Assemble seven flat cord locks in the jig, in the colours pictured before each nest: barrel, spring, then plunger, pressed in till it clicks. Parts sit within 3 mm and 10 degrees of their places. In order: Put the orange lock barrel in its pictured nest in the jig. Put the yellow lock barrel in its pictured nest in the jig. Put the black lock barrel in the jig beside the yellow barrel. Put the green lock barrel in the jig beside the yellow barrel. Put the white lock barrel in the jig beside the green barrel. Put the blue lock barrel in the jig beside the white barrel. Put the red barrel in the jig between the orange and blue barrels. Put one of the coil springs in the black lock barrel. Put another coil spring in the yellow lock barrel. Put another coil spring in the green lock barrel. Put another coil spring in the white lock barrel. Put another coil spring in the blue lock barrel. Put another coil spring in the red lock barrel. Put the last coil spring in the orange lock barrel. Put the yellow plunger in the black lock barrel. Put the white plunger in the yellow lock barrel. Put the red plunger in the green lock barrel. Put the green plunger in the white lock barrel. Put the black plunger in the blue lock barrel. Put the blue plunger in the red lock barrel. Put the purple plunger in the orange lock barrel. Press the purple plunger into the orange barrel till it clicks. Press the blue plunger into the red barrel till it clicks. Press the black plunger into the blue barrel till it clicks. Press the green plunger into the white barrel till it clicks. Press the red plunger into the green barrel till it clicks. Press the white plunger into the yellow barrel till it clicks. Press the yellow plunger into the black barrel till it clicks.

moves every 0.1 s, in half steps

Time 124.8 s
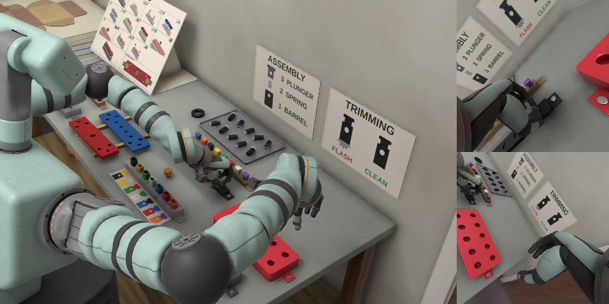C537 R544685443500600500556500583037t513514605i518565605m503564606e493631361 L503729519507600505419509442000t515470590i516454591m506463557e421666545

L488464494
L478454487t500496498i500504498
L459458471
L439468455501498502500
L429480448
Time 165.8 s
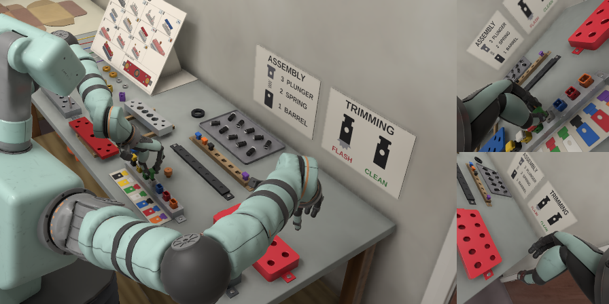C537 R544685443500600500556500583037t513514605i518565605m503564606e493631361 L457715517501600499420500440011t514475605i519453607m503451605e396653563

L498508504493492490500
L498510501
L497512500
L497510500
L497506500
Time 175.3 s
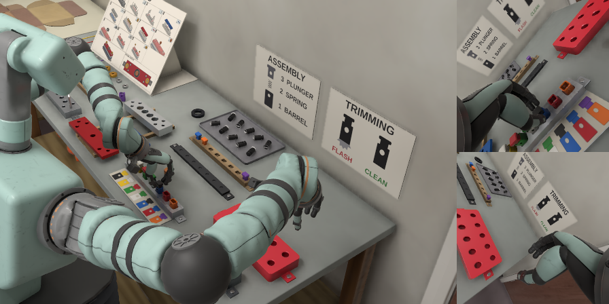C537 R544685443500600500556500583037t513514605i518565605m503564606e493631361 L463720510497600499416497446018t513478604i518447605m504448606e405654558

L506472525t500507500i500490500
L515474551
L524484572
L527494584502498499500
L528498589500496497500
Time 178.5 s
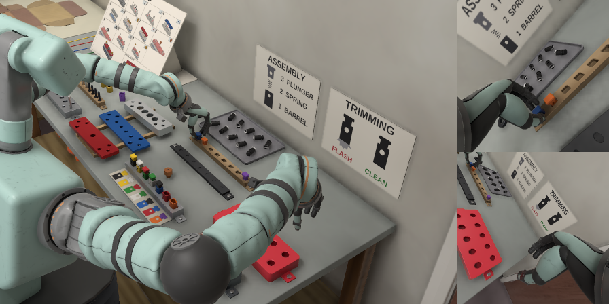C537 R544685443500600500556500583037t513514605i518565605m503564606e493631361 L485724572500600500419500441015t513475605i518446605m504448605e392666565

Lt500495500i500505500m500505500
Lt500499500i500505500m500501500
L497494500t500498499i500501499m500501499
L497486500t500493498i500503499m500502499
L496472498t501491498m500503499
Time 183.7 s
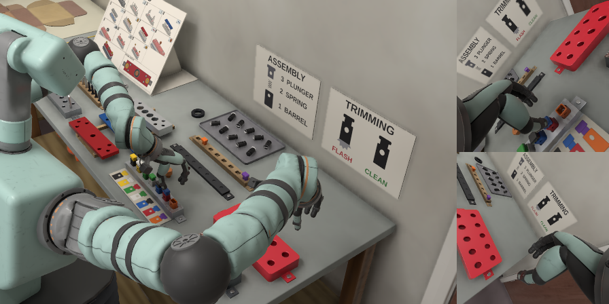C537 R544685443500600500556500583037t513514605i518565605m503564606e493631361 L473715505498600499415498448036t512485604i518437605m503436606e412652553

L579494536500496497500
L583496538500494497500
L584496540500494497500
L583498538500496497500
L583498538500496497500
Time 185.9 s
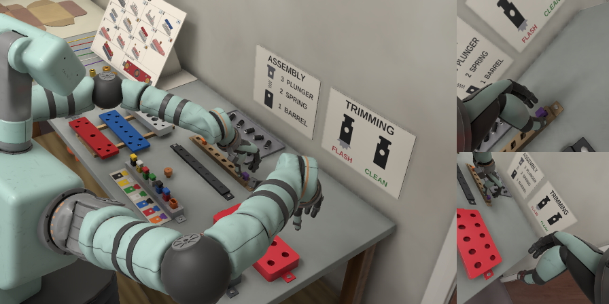C537 R544685443500600500556500583037t513514605i518565605m503564606e493631361 L519722526500600500419500441028t512481604i518440605m503441605e429667535

L496510498t500496500i500504500m500504500
L497504500i500505500m500505500
L497500500t500496500i500505500m500505500
Lt500496500i500505500m500505500
Lt500496500i500505500m500505500
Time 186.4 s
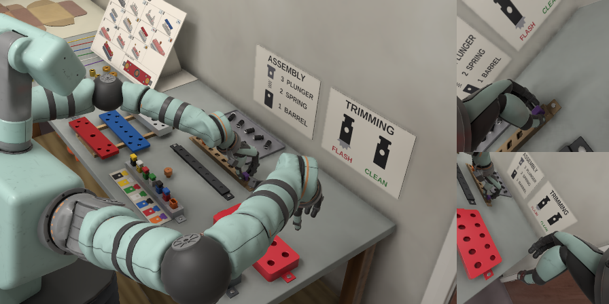C537 R544685443500600500556500583037t513514605i518565605m503564606e493631361 L519724526500600500419500441016t512476604i518447605m503448605e429669535

Lt500496500i500505500m500505500
Lt500496500i500505500m500505500
L497494500t500499500i500501500m500501500
L497482500t501494499i500503499m500501499
L494468499t501492497i500503498
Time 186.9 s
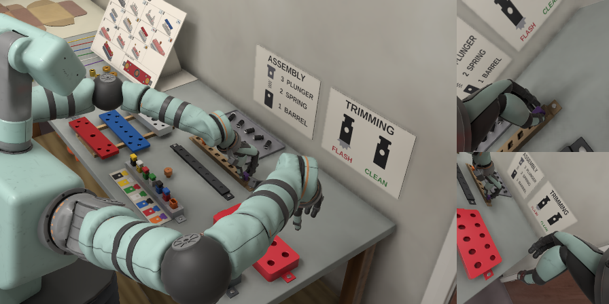C537 R544685443500600500556500583037t513514605i518565605m503564606e493631361 L519723526500600500419500441012t513475605i518450606m503450606e429668535

L485450494t501491497i500506498m501504498e496468508
L474438485e492458516
L449452468t500493499e480464527
L426476453e473472535
L414488447
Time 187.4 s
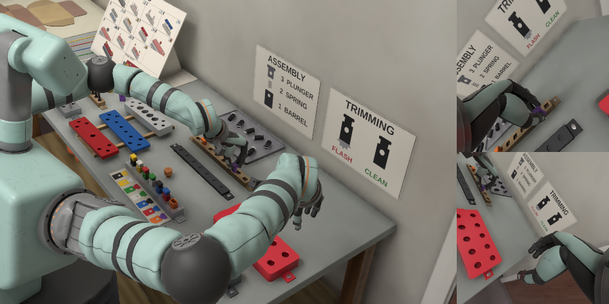C537 R544685443500600500556500583037t513514605i518565605m503564606e493631361 L509712519501600501419501441011t513474605i518451605m504451605e424658542

L411496444
L411498444
L411498444
L414498444
L416498447
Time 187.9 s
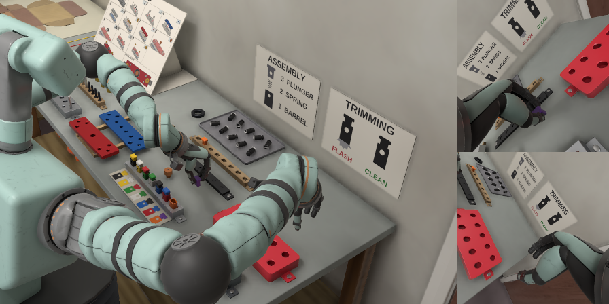C537 R544685443500600500556500583037t513514605i518565605m503564606e493631361 L485712504501600501419502441011t513475605i518451605m504451605e419651546

L427498455
L441500464t501491498i499504499
L465508476
L484516489
L493514498
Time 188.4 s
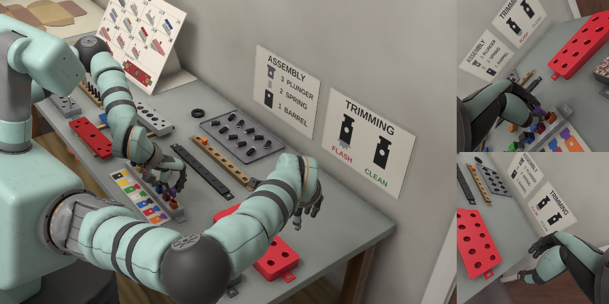C537 R544685443500600500556500583037t513514605i518565605m503564606e493631361 L473714495501600501419501441010t513474605i517451606m504451605e420648544

L497506500
L497502500
hold
hold
hold
hold
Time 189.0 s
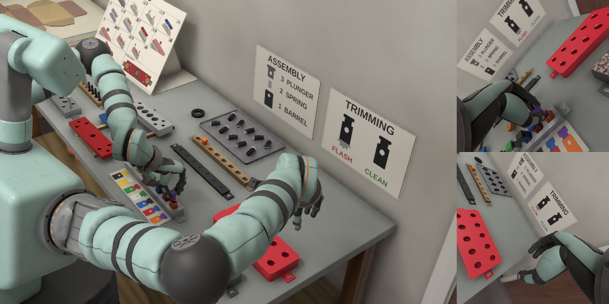C537 R544685443500600500556500583037t513514605i518565605m503564606e493631361 L473715495500600500419501441010t513474605i517451606m504451605e420649544

L498500501494504502500
L498504501490508503500
L497508502493508500500
L497512502
L497512500
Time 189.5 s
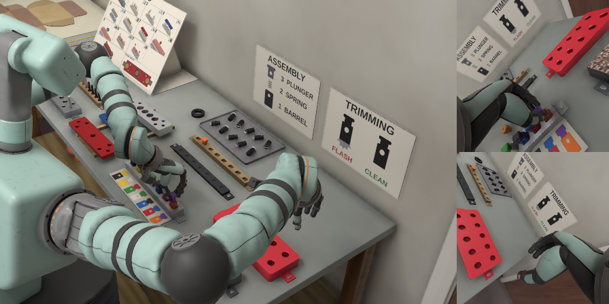C537 R544685443500600500556500583037t513514605i518565605m503564606e493631361 L473718496499600495417497445010t513474605i517451606m504451605e418653548

L499510498
L497506500
hold
L497498500
hold
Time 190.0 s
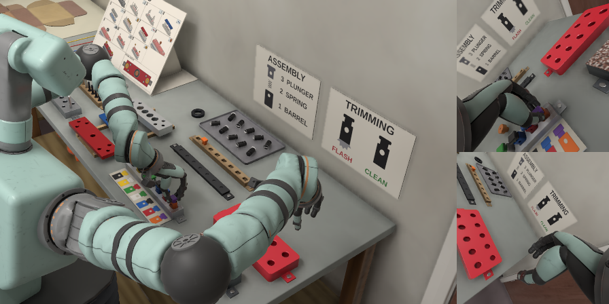C537 R544685443500600500556500583037t513514605i518565605m503564606e493631361 L473720496499600495417497445010t513474605i517451606m504451605e418654547

Lt501492497m500503499
hold
Lt500494498i500504498m500502499
L497498500t500498500i500501500m500501500
Lt500501501i500499500m500499500
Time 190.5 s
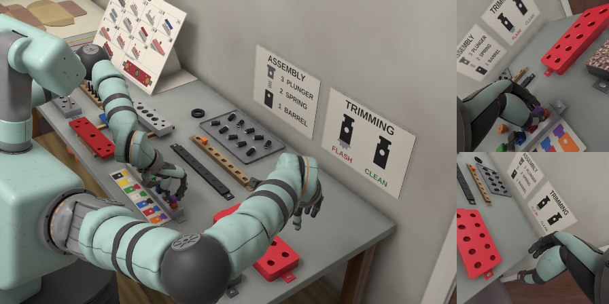C537 R544685443500600500556500583037t513514605i518565605m503564606e493631361 L473720496499600496417497445012t513475605i518450606m504450606e418654547

L497498500t500501500
Lt500502500i500498500m500498500
Lt500502500i500497500m500497500
L497496500t500505500i500493500m500494500
L497488500t500503500i500495500
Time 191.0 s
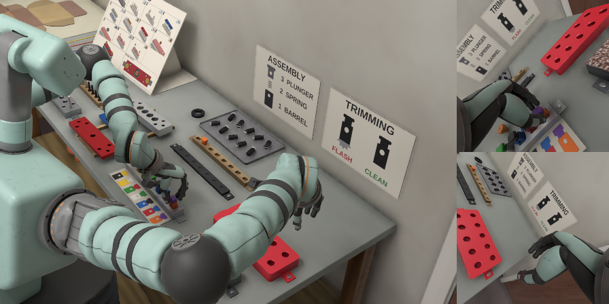C537 R544685443500600500556500583037t513514605i518565605m503564606e493631361 L473720495499600495417497445020t513478605i518445606m504446606e418654547

L497478500t500501500
L497474500
L496474501
hold
L498494501t500499499
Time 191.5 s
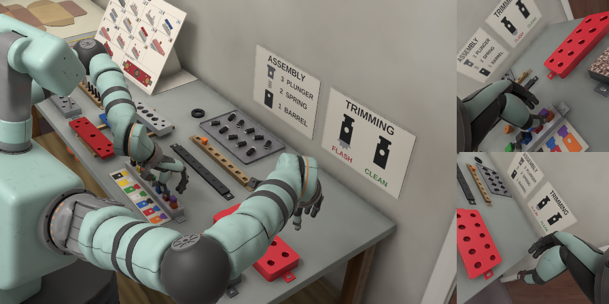C537 R544685443500600500556500583037t513514605i518565605m503564606e493631361 L473715496499600495417497445022t513479605i518443606m504444606e417650547

hold
L497496500
L496496498502498499500t500497500i500505500m500504500
L496500498504494499500t500496500i500507499m500506499
L495504496509492498500i500507499
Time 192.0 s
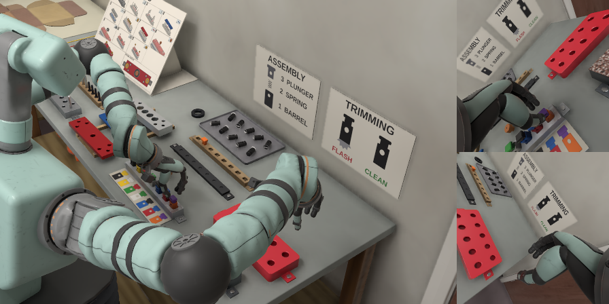C537 R544685443500600500556500583037t513514605i518565605m503564606e493631361 L473715495500600498418498442015t513475604i518448605m504448605e418650546

Lt500496500i500507500m500506500
Lt500496500i500505500
Li500505500m500504500
Lt500496500i500506500m500505500
Lt499496500m500505500
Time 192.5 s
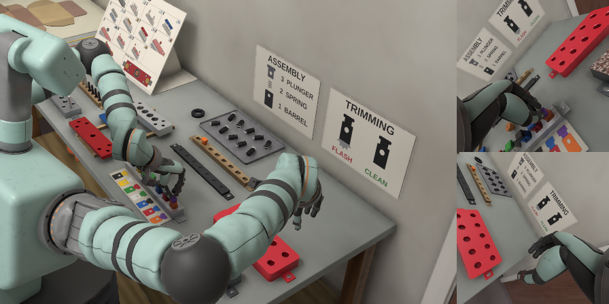C537 R544685443500600500556500583037t513514605i518565605m503564606e493631361 L473716495500600500419500441004t513471604i518455606m504453605e420649545

Lt499496500m500505500
Lt500496500
Lt500495500
Lt500498500i500502500
Lt501492497i499507497m500503498
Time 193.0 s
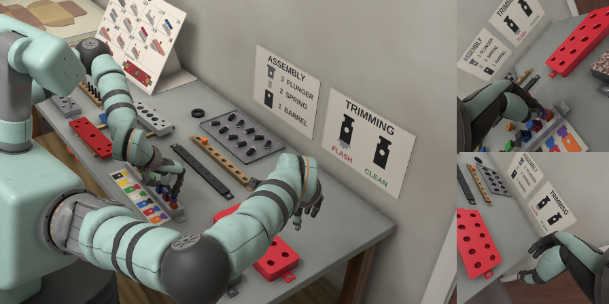C537 R544685443500600500556500583037t513514605i518565605m503564606e493631361 L473716495500600500419500441000t512466605i518457606m504458605e420649545

Lt502481492i498514494m500506497
L497498500t503480491i499513494m500507496
L497504500t502489496i499505498m500502499
L497512500t501499500i499498501m500499501
L497516500t502499499
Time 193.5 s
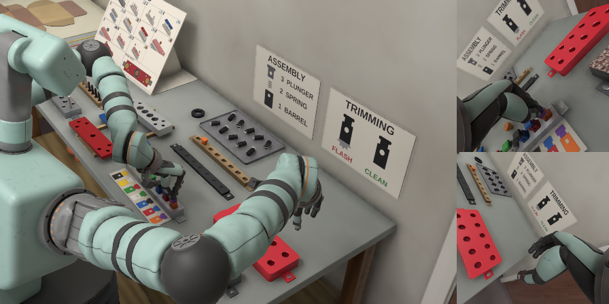C537 R544685443500600500556500583037t513514605i518565605m503564606e493631361 L473718495500600500419500441000t511465604i518460605m503460604e420650545

L497516500i501499500
L497516500t502493497i500503499m500501500
L497518500t502488496i499506497m500503499
Lt502493498i500503499m500501501
Lt503492498i499504498m500501500
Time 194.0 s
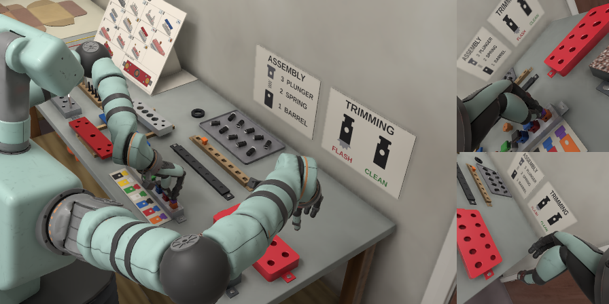C537 R544685442500600500556500583037t513514605i518565605m503564606e494632361 L473718495501600500419501441000t510467604i518462604m503461604e420651545

L494506499t503492498i499503499
L494494499
L494484505i499501499m500499500
L487478512t503492498i500503499m501500500
L473486527t503491497i500504498m501501499
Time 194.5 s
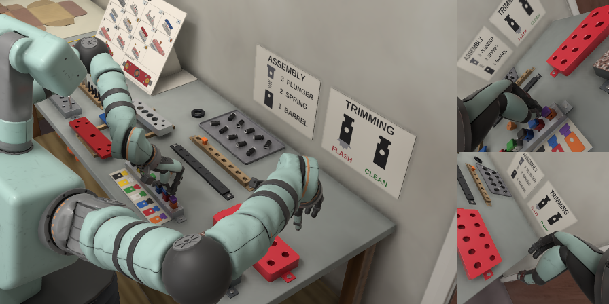C537 R544685443500600500556500583037t513514605i518565605m503564606e493632361 L471715497500600500419500441000t511465604i518461605m504459605e419649546

L467498539t503490497i500505498m500502499
L477508529i499505498
L490514510t503489495i498506497m500504498
L497516500t503489496i498507497
L499516498t503491497i499506498m501503499
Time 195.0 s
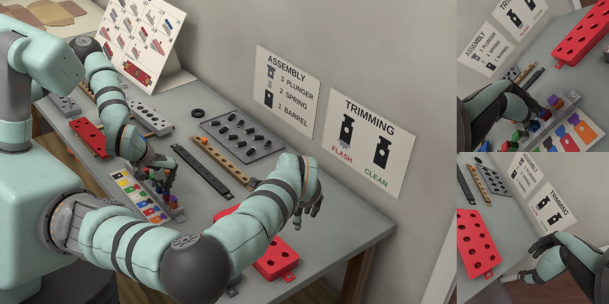C537 R544685442500600500556500583037t513514605i518565605m503564606e493631361 L468718502501600500419500441000t510464604i517460605m503460604e414650551

L497516500t503495498i500505498
L496518501t503494498m500502500
L497518500
hold
L497504500
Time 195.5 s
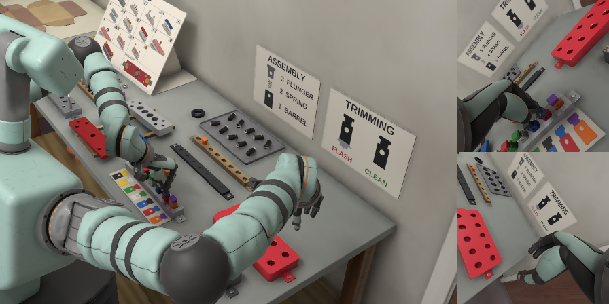C537 R544685442500600500556500583037t513514605i518565605m503564606e494632361 L467718502500600500419500441000t510466604i517463604m503461603e414651551

L496492501
L494484505
L488478511i500501500m501500500
L476486528t503492498
L467500539t503491497i500502499m500501499
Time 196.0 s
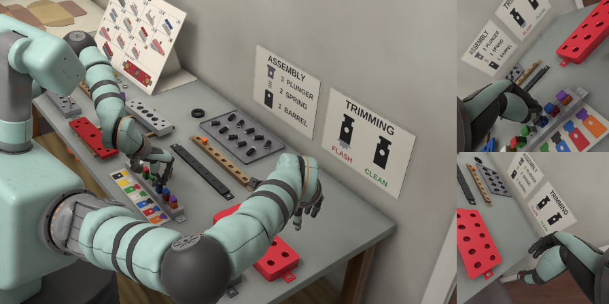C537 R544685442500600500556500583037t513514605i518565605m503564606e493631361 L464716507500600500419500441000t511465604i518460605m504459605e410648554

L476508528500498500500t503490497i499505498
L492512509t503489496i499507497m500503498
L497516500t503488495m500504498
L499516498t503492497i499505498m500502499
L497516500t502495498m500503500
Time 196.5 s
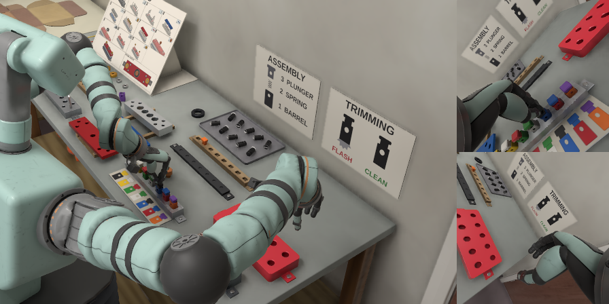C537 R544685442500600500556500583037t513514605i518565605m503564606e493631361 L462718509501600500419501441000t511464604i518461605m503460604e406650556

L496518501
hold
hold
L496506501
L496494501
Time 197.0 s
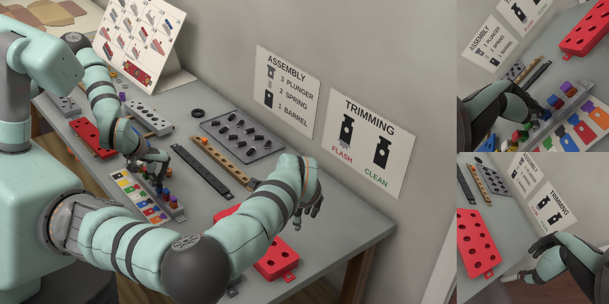C537 R544685443500600500556500583037t513514605i518565605m503564606e494632361 L462718509500600500419500441000t511466604i517462604m503462604e406651556

L494484505t503492498i500502499m500499500
L487478512t503491497
L475486526t503490497i500504498m501501498
L467498539t503490497i499505498
L477502529t503490496i499506497m501503498
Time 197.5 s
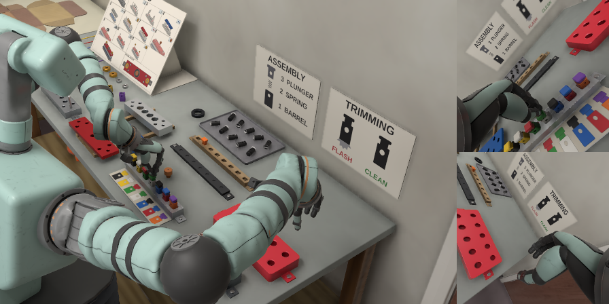C537 R544685443500600500556500583037t513514605i518565605m503564606e493631361 L457716516500600500419500441000t511463604i518459605m504459605e399649561

Lt503489496i499507497
Lt503488495i499508496m500504498
Lt502496499i499503499m500502500
Lt501499500i499501500m499501500
Li500501500
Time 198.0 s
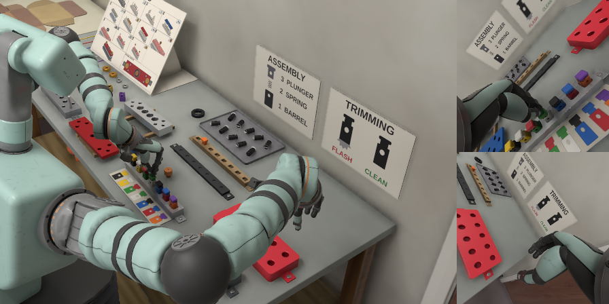C537 R544685443500600500556500583037t513514605i518565605m503564606e493631361 L457716516500600500419500441000t511464604i518458605m503458605e397649561

L496502501t501499499
L496510501500502500500t501499499i500501500m500501500
L497516500t501500499
L497518500t501498499
L494518499i500501500
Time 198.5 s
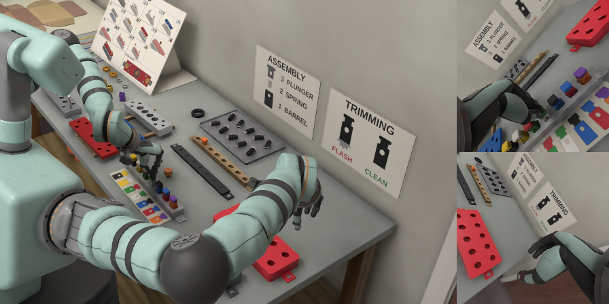C537 R544685442500600500556500583037t513514605i518565605m503564606e493631361 L457718517501600500419501442000t511466604i518460605m503460604e397651562

L494520499t502494498i500504498m500502500
L496522501
Lt502493498
L494514499i499503499
L496500501
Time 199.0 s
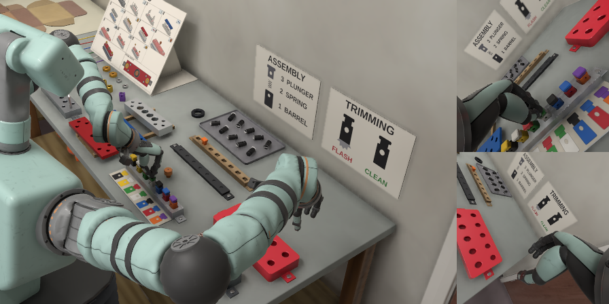C537 R544685442500600500556500583037t513514605i518565605m503564606e494632361 L457718516500600500419500442000t511466604i518463603m503463603e397651562

L494490505
L490482507i499501499m501499500
L481482519i499502499
L470492537502500499500t503491498i499503499
L470504537t503489497i499506498m500502499
